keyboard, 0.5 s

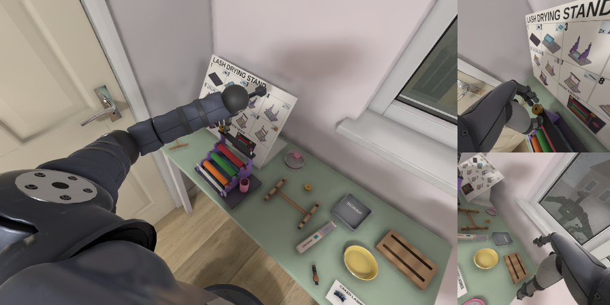R 455 474 21, 8 94 33, 21 -34 92, 96, tips 15 -12 123, 24 105 125, 7 107 126, -10 40 66, -21 39 60. L -22 534 543, 2 100 1, 52 0 -85, 29, tips 15 -25 125, 24 -69 126, 6 -69 125, -10 -40 66, -22 -39 59. Base. Head 33 51. Camera 702, 0 78 62, 100 0 0

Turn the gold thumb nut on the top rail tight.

L> e2 x24 thumb 0 -6 0 index 0 7 0 middle 0 8 0
